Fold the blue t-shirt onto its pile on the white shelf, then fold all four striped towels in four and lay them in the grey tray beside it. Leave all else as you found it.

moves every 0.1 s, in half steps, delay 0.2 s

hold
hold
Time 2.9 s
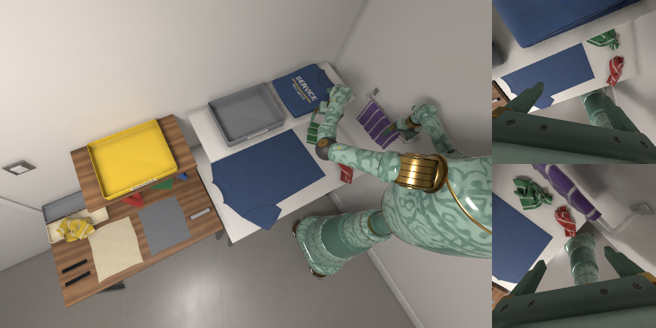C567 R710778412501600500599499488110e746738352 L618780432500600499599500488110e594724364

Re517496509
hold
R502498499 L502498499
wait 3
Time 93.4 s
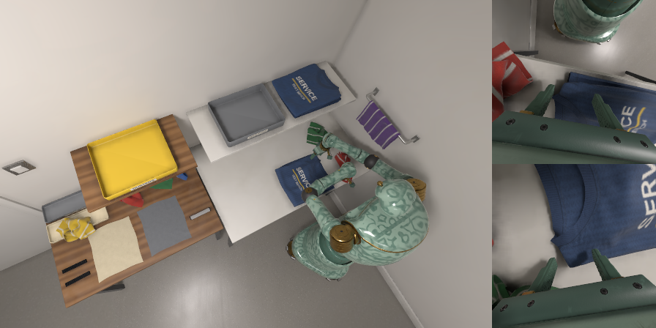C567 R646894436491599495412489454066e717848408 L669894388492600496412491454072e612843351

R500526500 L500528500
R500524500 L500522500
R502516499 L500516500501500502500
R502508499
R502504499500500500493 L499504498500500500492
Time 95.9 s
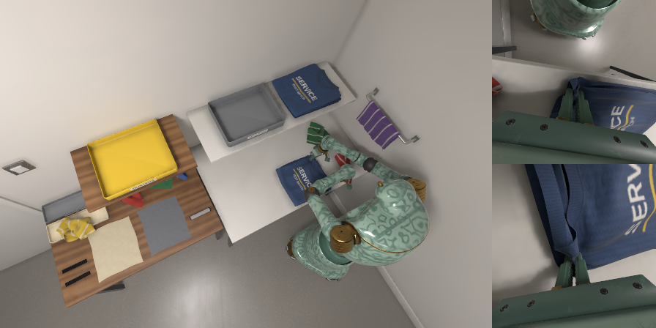C567 R640901433477597488414474456006e716852405 L663901385477597489414474456007e615843351

hold
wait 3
R496494498501500497500 L495494496501498497500
R495480496501500495500 L493480495501498495500
R493472495503500494500 L493472495501500495500
R494466497504500495500 L495468496503500494500
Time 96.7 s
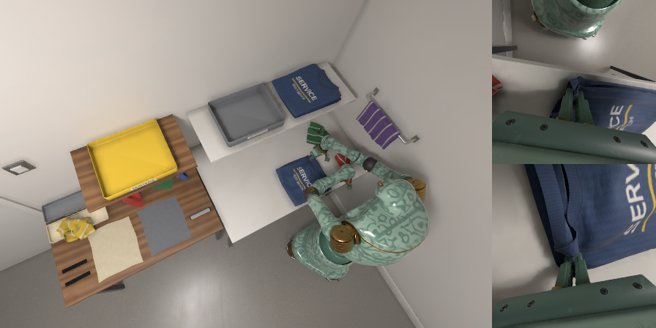C567 R640899433478597488414475456006e716851405 L662899385478597489414475455007e614843351

R495466496504500495500 L494466494503500494500
R495468496503500494500 L494466494501500495500
R494466497503500494500 L495468496501500495500e481490499
R495466496503500494500 L496468498503500494500
R495468496503500494500 L495468496503500494500
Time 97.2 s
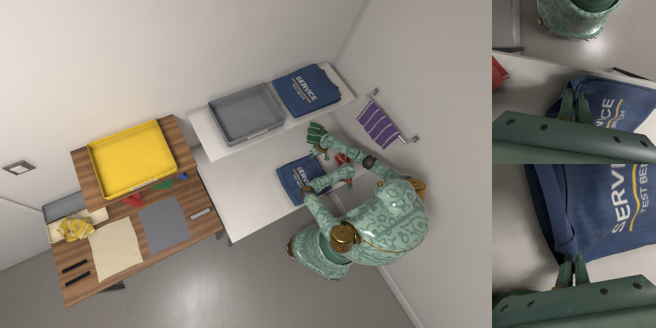C567 R638891432483598492413481455006e713848407 L661891384483598492413482455007e607839352

R495468496501500495500 L495468496501500495500
R494466497501500495500 L495468496501500495500
R495468496503500494500 L495468496503500494500
R495468496503500494500e483484503 L495468496503500494500
R495470496503500494500 L496470498502500496500
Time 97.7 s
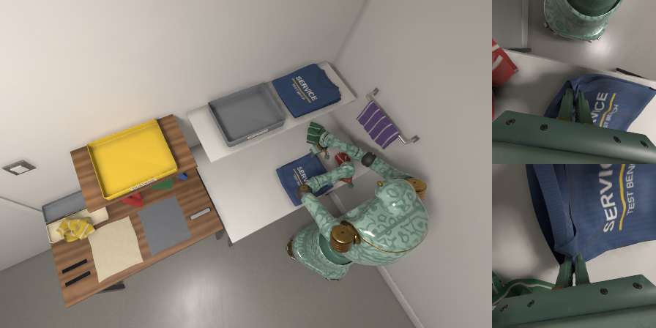C567 R637882431489599494412487455006e709843410 L659882383489599495412488454007e602835352

R497480499 L496482498501500497500
L499492498
hold
hold
hold
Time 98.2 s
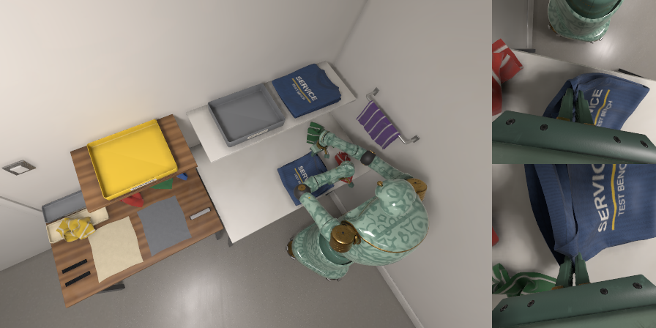C567 R636877431492600496411491454006e707839411 L658877383492600496412491454007e598832352

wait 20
R494484494508498502500 L493486495502500499500
R487472489515498505500 L485472490503500498500
R483466487516498504500 L484466488505500497500
R480466486516498504500 L484466488506500499500e475484494
R481466488516500504500 L482466489503500498500
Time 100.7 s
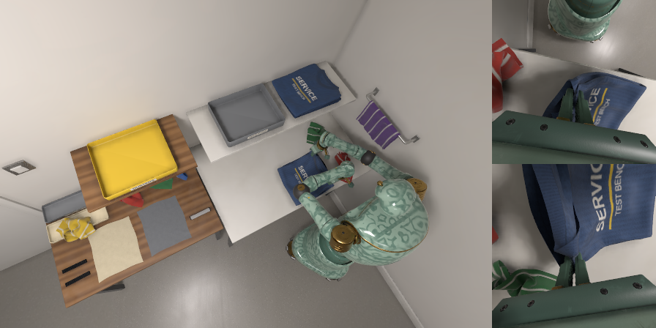C567 R634875430490600501412492453006e707839411 L657875382493600497411492454007e596830352

R483468487516500504500 L482468489503500498500
R483466487516498504500 L482468489503500498500
R481466488516498504500 L484466488503500498500
R481466488516498504500 L484466488504500500500
R483466487517498506500 L484468488506500499500
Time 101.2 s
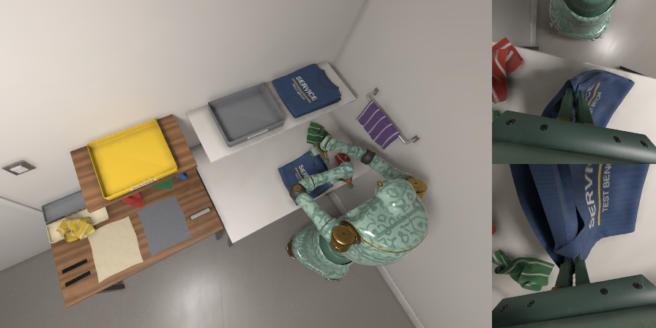C567 R629866427486598516413496451006e704836411 L652866380495600502411496454007e589824350

R484466488517498506500 L481468488505500497500
R484470488516498504500 L484468488
R489480493 L490480494502500499500
R498492497 L498494497
hold
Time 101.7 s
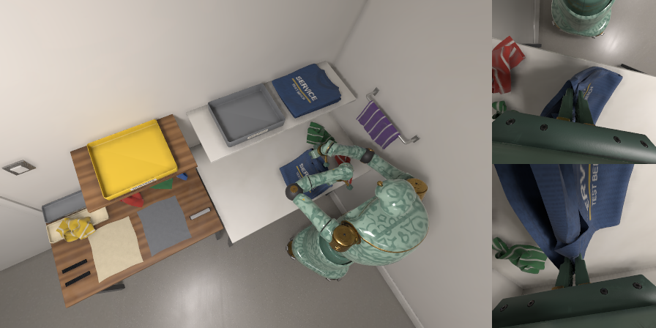C567 R624857424481593531414500449006e701833411 L647857377497600506411500454007e583817347

hold
hold
L500498500
R500496500 L502494499
R500488500e503484501 L502488499e499476498
R501478497503500501500e507466500 L502480499e499456494
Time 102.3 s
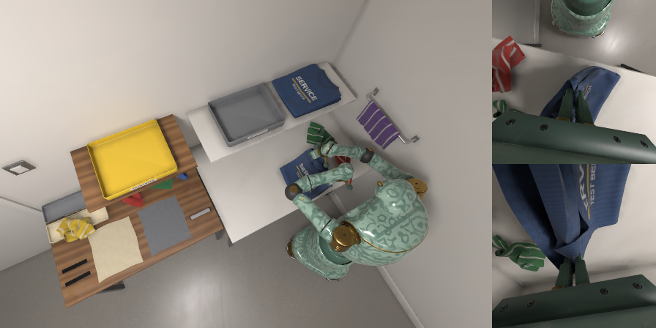C567 R624856423481593532414500449006e701833412 L647856376497600506411500454007e582817347

R502468496e509454499 L501470497e498444489
R501462497e508448498 L502462496e500438488
R500454500e507440496 L502456499e500434488
R502448499e507436496 L500448500e502428487
R501446497e505436497 L501446497e502428487
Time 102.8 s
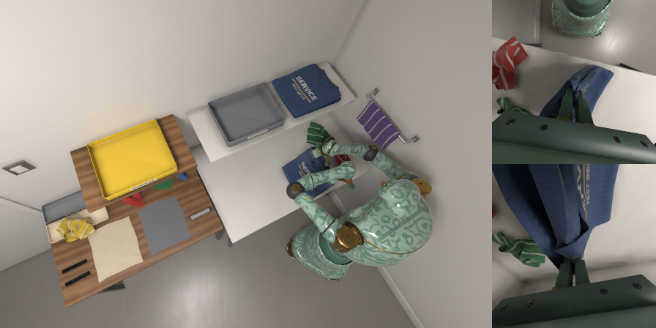C567 R624850423481592533414500450006e702823412 L647850376497600506411500454007e582805346

R501452497e504444495 L501452497e503438489
R500460500e505454493 L502460499e503450489
R500462500e504456491 L502462499e504454491
R502462499e504456491 L501462497e503454489
R502458499e504454491 L499460498e503452489
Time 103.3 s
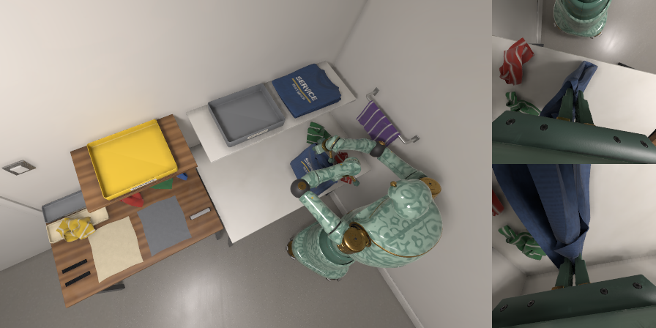C567 R624837423481593533414500449006e703807410 L647837376497600507411500454007e583787343

R499458498e504452491 L500460500e504452491
R499458498e502452492 L500458500e504450491
R502458499e503454494 L502458499e504452491
R502460499e503454494 L502458499e505454493
R500462500e502456492 L502460499e505456493
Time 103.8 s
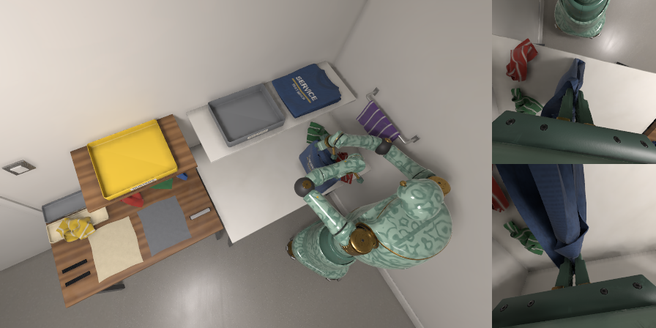C567 R624826423481593533414500450006e704795408 L647826376497600507411500454007e584774340

R500458500e502454492 L501458497e504452491
R499458498e502452492 L499458498e504452491
R501456497e502452492 L500458500e505452493
R502452499e501450495 L502454499e505446493
R500456500e501452495 L502456499e503450494
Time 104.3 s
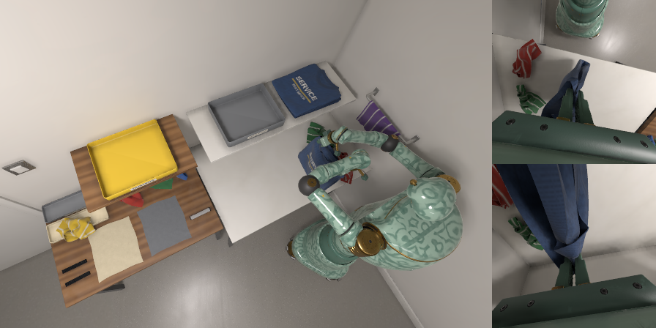C567 R624815423481593533414500449006e704782406 L647815376497600507411500454007e585761338

R500460500e501456495 L502458499e503454494
R502462499e501460495 L499462498e503458494
R502462499e501458495 L499462498e503456494
R500458500e501454495 L502456499e504452495
R500456500e500454496 L502456499e504450495
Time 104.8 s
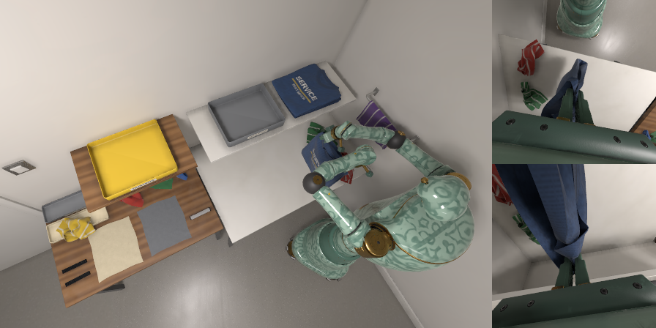C567 R624804423481593533414500449006e705770404 L647804376497600507411500454007e586748336

R502458499500500500500e500456496 L502460499e502454496
R501460497e500458496 L500460500e502456496
R499458498e500456496 L500458500e502452496
R500464500e500458496 L499462498e502454496
R500470500e501462495 L502468499e502460496
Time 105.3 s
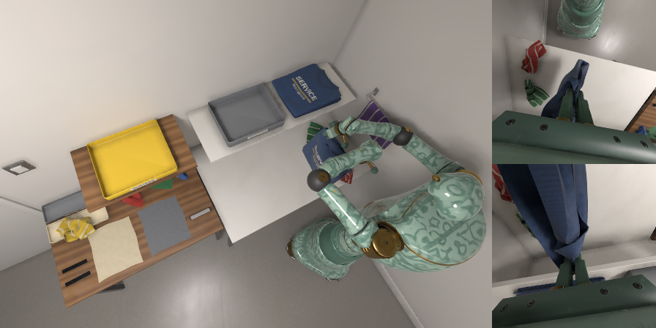C567 R624793423481593533414500449006e705757403 L647793377497600507411500454007e587735335

R502480499e501472497 L502480499e502472499
R502488499 L502488499e503484501
Le499490498
hold
hold
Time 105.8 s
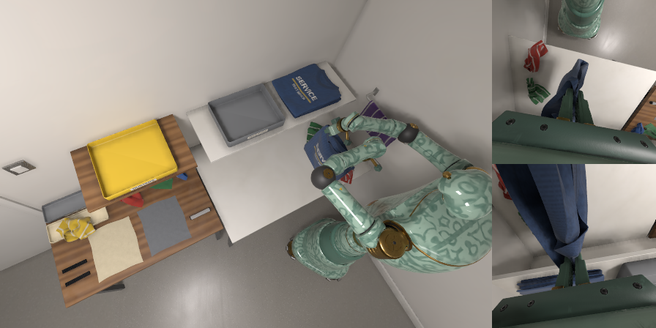C567 R624787423481593533414500449006e705749402 L647787376496600507411500454007e587726334

hold
hold
hold
hold
hold
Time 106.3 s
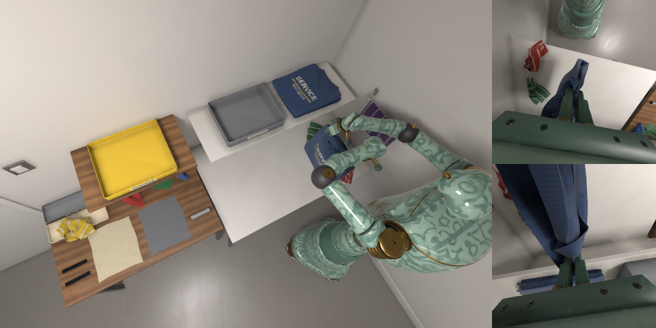C567 R624786423481593533414500450006e705749402 L647786377497600507411500454007e587725334

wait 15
R495478507504494502500 L494480506506506503500
R489458518508490507500 L487460514515512505500
R489450520511488507500 L485452518519512505500
R489452518511488507500 L485452518520512507500
R488450516511488507500 L487452517518512508500
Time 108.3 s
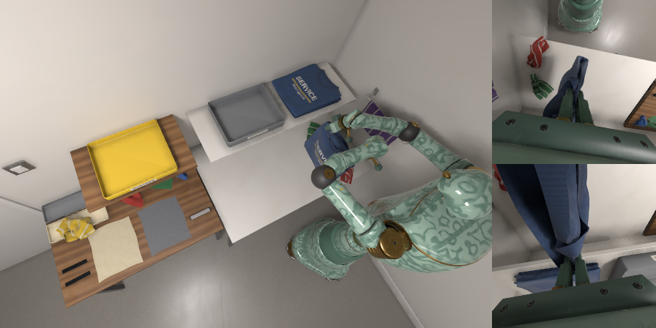C567 R623781426477591535416500445006e706747403 L645781379495599514409501459007e586723333

R488450516510488508500 L488450516518514508500
R490450515511488510500 L490452515518514508500
R492450514512488509500 L490450515520512507500
R492448514511488507500 L489448513520512507500
R493446511511488507500 L491446512518512508500
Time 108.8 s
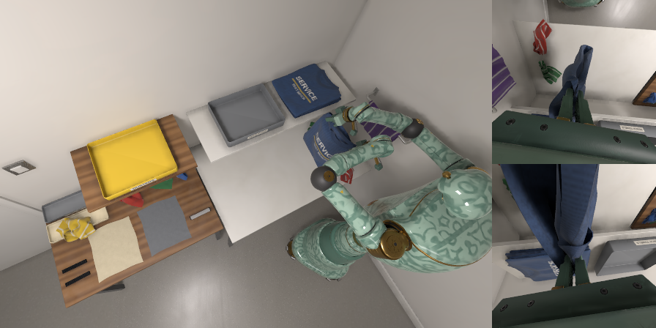C567 R620768431466585540423499436006e707743404 L642768384491594532405501470007e584717330

R493444511511490510500 L492446510517510506500
R493446508511494510500 L493446508515508503500
R495442507512494512500 L493442508515508503500
R495438507512494512500 L494438506515508503500
R497436506512496512500 L494436506515506503500
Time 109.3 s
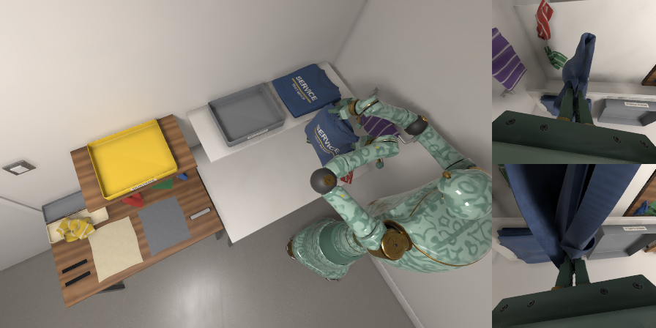C567 R617753434456578545428500430006e708738406 L639753387490587548402500479007e581712325

R496436505512496512500 L496438505515506503500
R496438505512496512500 L496440505515506503500e493492488
R497440506512494512500 L496440505515506503500e493492488
R495442507512494512500 L494442506515506503500
R493446508512496512500 L495444507515506503500
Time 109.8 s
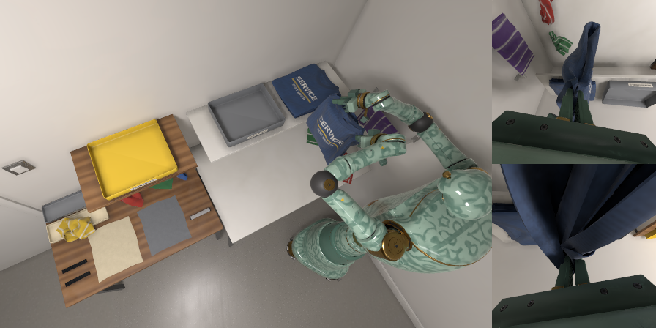C567 R616736436446567551432500427006e710733407 L637737388491579560401501485007e579707321

R493452508512496512500 L493450508515508503500
R493456511512494512500 L492456510517506502500
R491460517512496512500 L490460515517504502500
R490464522512500512500 L489462520515502503500
R486466527510500513500 L485466525515500503500
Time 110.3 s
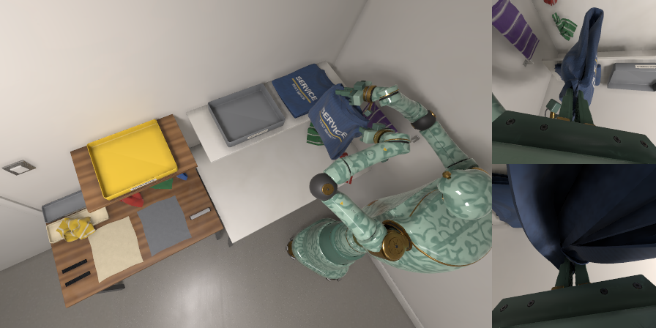C567 R614723438437556554435500424006e711729407 L635723391493570571400500490007e578705318

R481468532510500513500 L480468530517500502500
R479474535512500512500 L480474533517502502500
R478484538512500512500 L478482534517500502500
R480490537512502512500 L479488535514500501500
R483494538512504512500 L481494534513500502500
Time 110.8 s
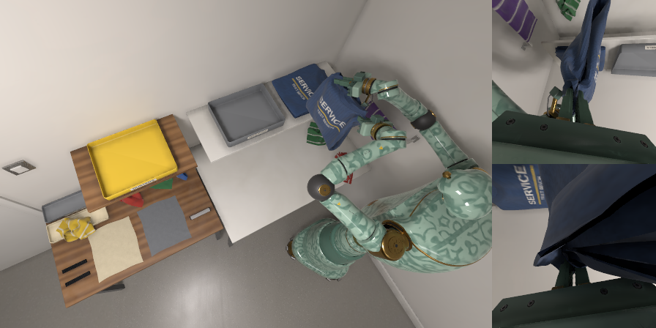C567 R610715447432544559435500424006e709727407 L630716399492559580400500491007e577708318

R480496537509504511500 L481496534513498502500
R480498537509504511500 L479496535513498502500
R478496538511504510500 L477498536513500502500
R477498539511504510500 L477498536512500500500
R478498541511506510500 L478498538513498499500
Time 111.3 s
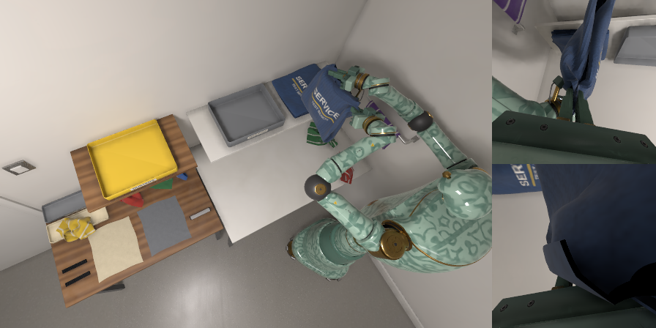C567 R604714457430532564432500427006e706728405 L624714410490550586401499489007e576714320

R476500542511506510500 L479500540514498501500
R474502543512504512500 L478500541513500502500
R477502539511504510500 L477500539513500502500
R487502526507504508500 L485500522
hold
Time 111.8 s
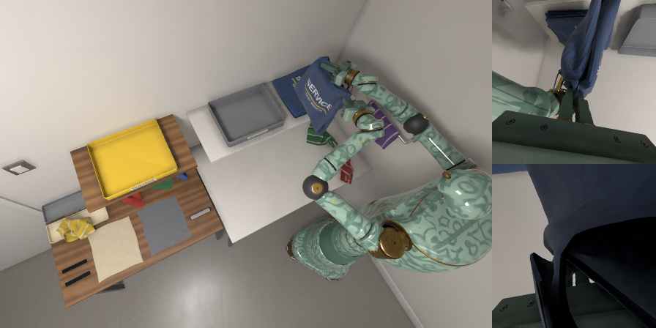C567 R598715468431520569429500429006e698726400 L617715421489540591401500488007e577721323

L505496497
hold
hold
R498500501502500499500
hold
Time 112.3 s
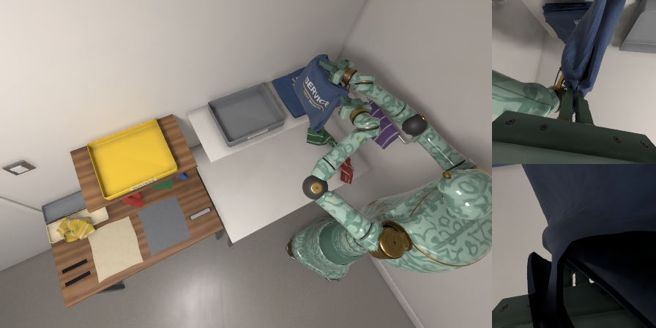C567 R597715470431518570428499430006e695725398 L616715423488538592401500487007e577723323

hold
hold
hold
hold
hold
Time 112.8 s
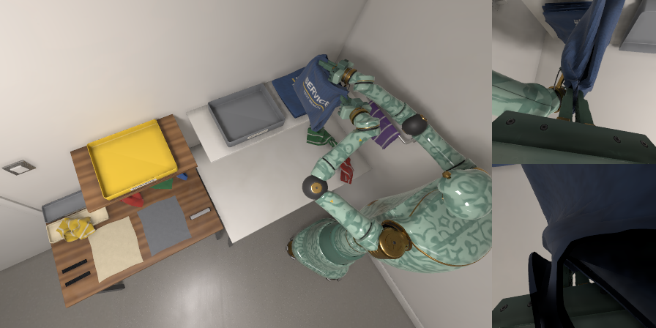C567 R597715470431518570429500430006e695725398 L616715423488538592401500487007e577723323

hold
hold
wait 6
B502500501
B505500501
B508500502
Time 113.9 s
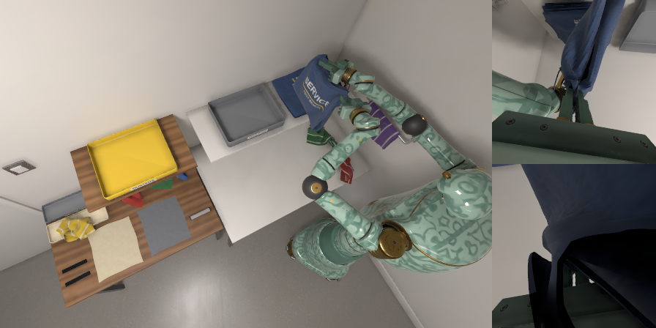C567 R597715471431518570429500430006e695725398 L616715423488538592401500487007e577723323

B510500503
B512500503
B515500503
B517501504
B519501505
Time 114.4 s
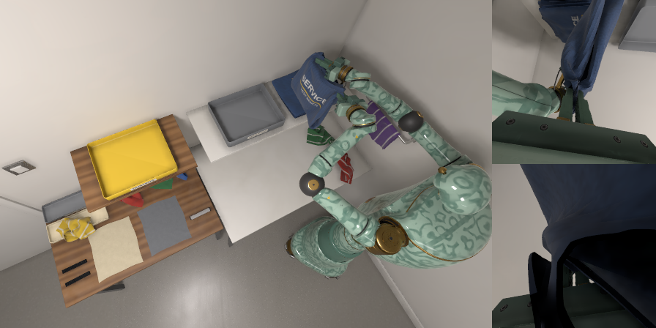C567 R592715474431518570429500429006e692725402 L612715427487538591401500486007e575723326

B520500506
R500500500 L502498496 B522500506
B523501506
B524501506
B524500506
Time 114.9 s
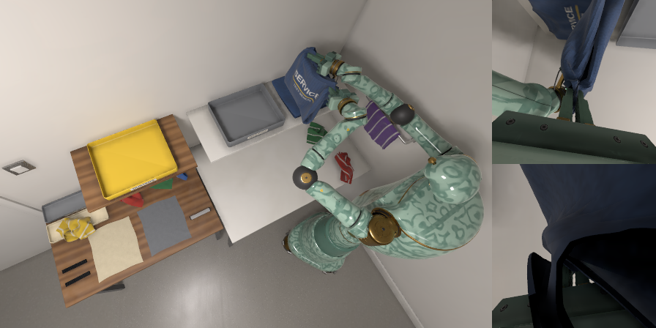C567 R583714481429518568431500428006e685725410 L604715435485538591401500484007e569723333

B525500506
B525501506
B525501506
B524500506
B523500506
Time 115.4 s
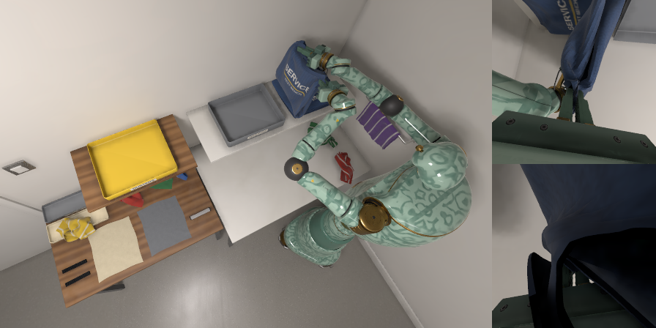C567 R572715490428518567432500426006e675725421 L593715444483538591402500482007e561723341

B521501506
B520501505
B519500505
B516500504
B514500504
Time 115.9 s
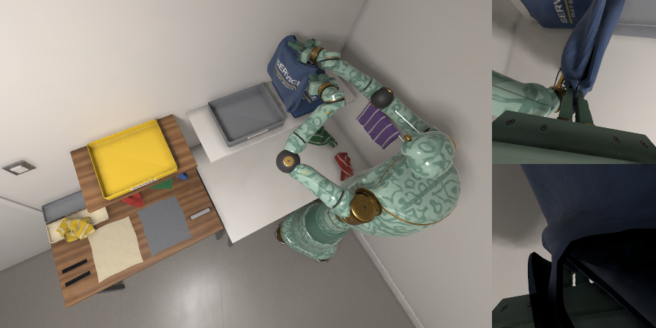C567 R562715497426518565434500425006e666725431 L584715452481538591402500480007e553723348

B512500503
B510500503
B507500502
B505500501
hold
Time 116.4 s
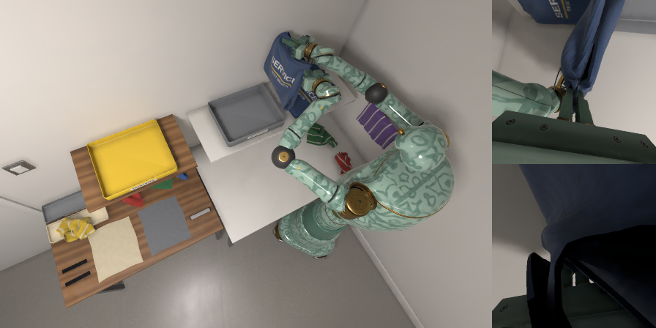C567 R556715502425518564435500424006e660725437 L579715456480538590402500479007e549723353

hold
hold
hold
hold
hold
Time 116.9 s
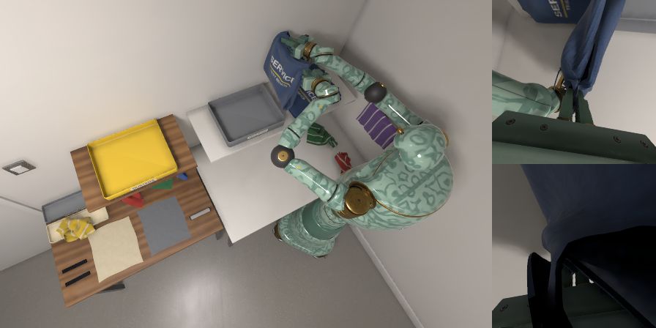C567 R555715502425518564435500424006e659725438 L578715457480538590402500479007e548723354

R502498499 L502498499
hold
hold
hold
hold
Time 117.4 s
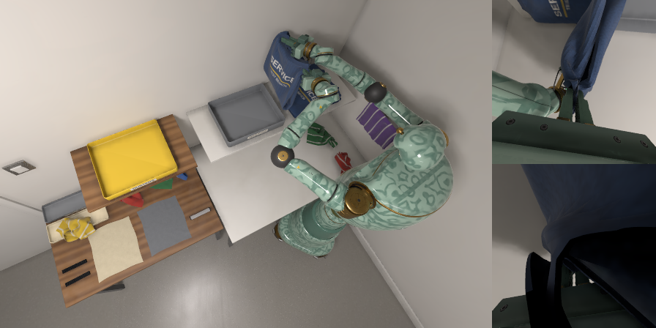C567 R555714502425518564435500424006e660725438 L578715457480538590402500479007e548723354

hold
hold
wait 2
R502500499500500500500 L503500498500500500500
R506504499499500498500 L510502497495500499500
R512508500498500497500 L516504495490498499500
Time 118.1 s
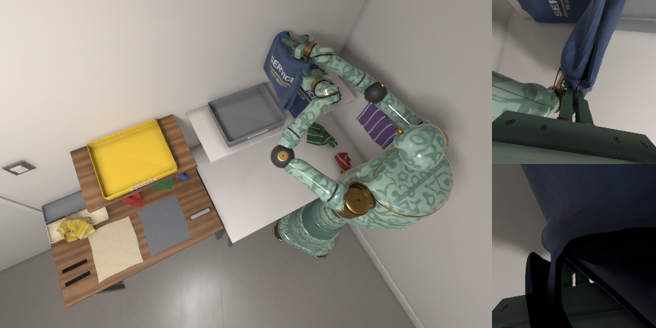C567 R555714502425518564435500424006e660725438 L578715457480538590402500479007e548723354

R515510503497500495500 L520504498489498497500
R517510502495502496500 L521504497488498495500
R517510502495502496500 L519504496486498496500
R513510499497502495500 L519504496487498498500
R514510501497502495500 L519504496487498498500
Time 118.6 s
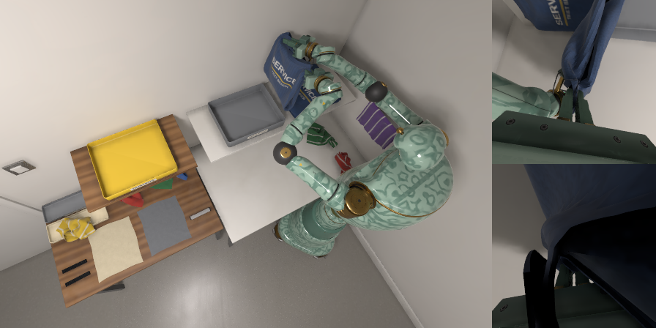C567 R558717503427523564434500425006e662726440 L581716457480546586403500477007e551720356

R517510502495502496500 L520504498489500497500
R517510502494500494500 L521504497488498495500
R516510500496500493500 L520506495486498496500
R516510500497502495500 L519504496487498498500
R516512500497502495500 L519504496486498496500
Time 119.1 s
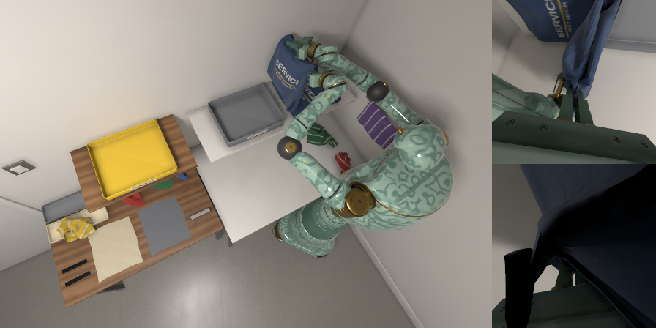C567 R562720503429529564433500426006e665727443 L585718457480556580403500476007e554715360

R514510501495500496500 L520504495486498496500
R514508501495500496500 L519504496489498497500
R510506501498502497500
L507500496497500499500
hold
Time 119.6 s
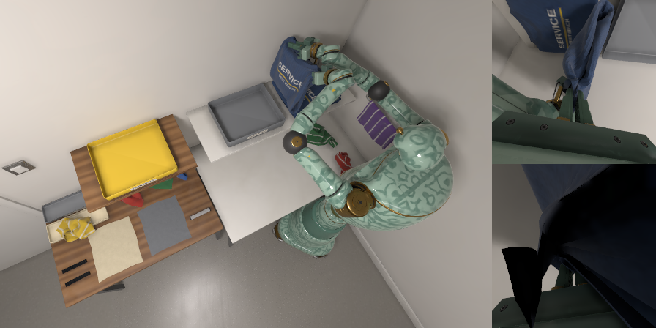C567 R566723503431535563433500426006e667729445 L590719456480566573403500474007e559711363

R501498497
hold
hold
hold
hold
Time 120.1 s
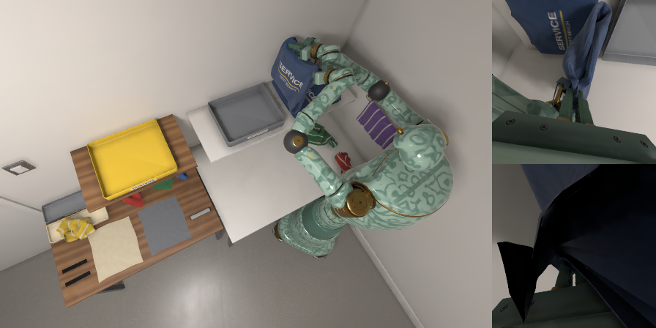C567 R566723503432536564432500427006e667729445 L590720456480567572403500474007e559711364

hold
hold
hold
hold
hold
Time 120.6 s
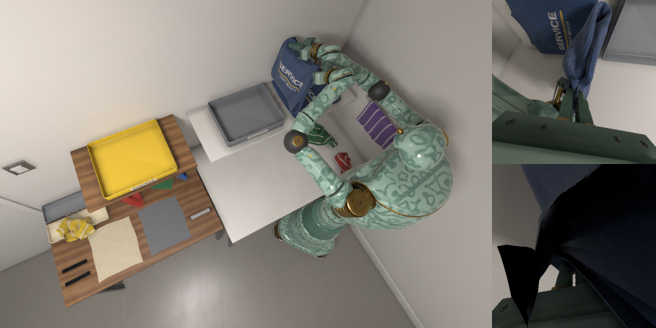C567 R566723503432536564432500427006e667729445 L590720456480567572403500474007e559711364

hold
hold
hold
hold
R499506498499500498500 L503508498
R498514497 L502516499
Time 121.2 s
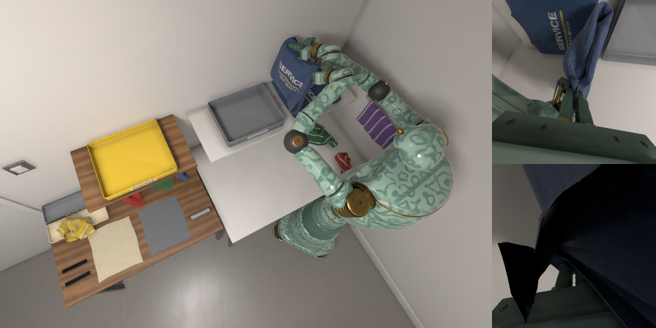C567 R566723503432536564432500427006e667729445 L590720456480567572403500474007e559711364

R498518497499500498500 L501520497
R500520500499500498500 L501524497
R500520500498500497500 L502524499
R500520500 L503524498
R503522501499500498500 L504526500500502500500
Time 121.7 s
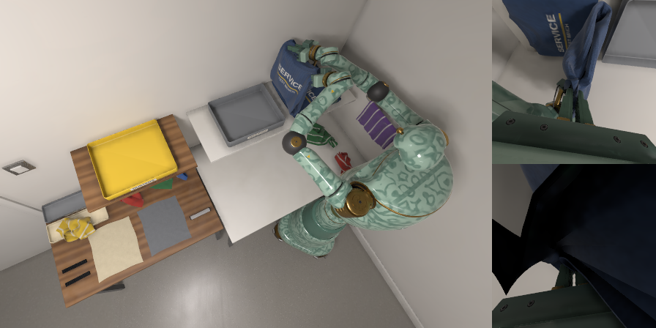C567 R566727503432538563432500427006e667730444 L590724457480567572403500474007e558713363

R506526503497502499500 L508528502502504499500
R513526506496502498500 L515530505502504499500
R518528511498502497500 L519530510503504501500
R524528514498502497500 L526530513503506501500
R530530515 L530534512503506501500
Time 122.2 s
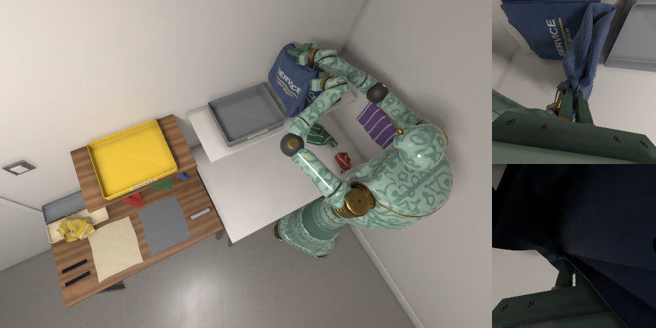C567 R567734504434541563431500428006e668733445 L591732458482566573403500476007e557718364

R531530517497502499500 L531534514
R534530519496502498500 L535534517502504499500
R537532520498502497500 L539536519502506499500
R538534522498502497500 L542536520503506501500
R538532522 L542536520503506501500
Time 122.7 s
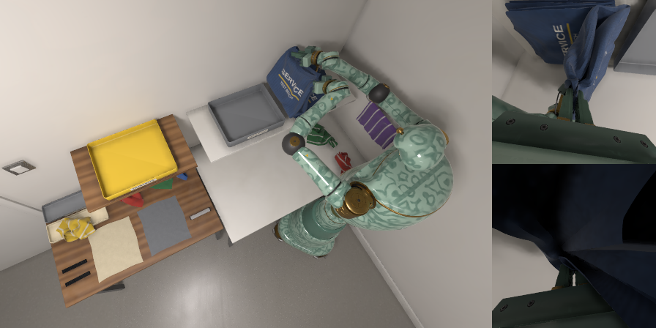C567 R575742509436544563430500429006e674738448 L599740463485564575402500480007e560724368

R540532521499502498500 L541536518503506501500
R540534521498504497500 L541538518
R537534520 L539538519502504499500
R534532519497502499500 L538538517502506499500
R534536519496502498500 L538538517503506501500
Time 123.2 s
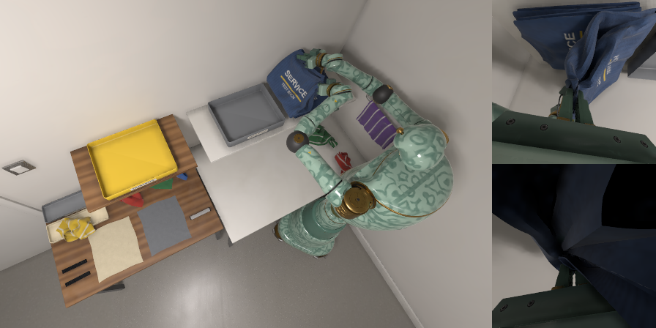C567 R585751515439547564428500431006e682743452 L609750469488563577401500484007e566729373

R533534518498504497500 L537536516504508500500
R532534516498504497500 L536536514504508500500
R532534516496504498500 L533538513504508500500
R532534516496504498500 L534538515504508500500
R532536516496504498500 L534538515503508501500
